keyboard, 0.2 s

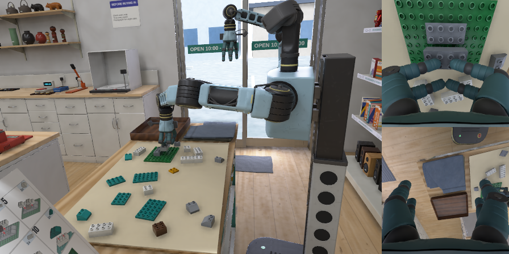R 201 92 1403, 0 100 0, -39 0 -92, 112, tips 19 -66 131, 19 66 131, -19 66 131, -19 -66 131. L -130 459 1130, 0 100 1, 20 -1 98, 12, tips 19 14 109, 19 -14 109, -19 -8 106, -19 8 106. Base. Camera 518, -2 31 95, 100 6 0

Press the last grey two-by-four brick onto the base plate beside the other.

L> x12
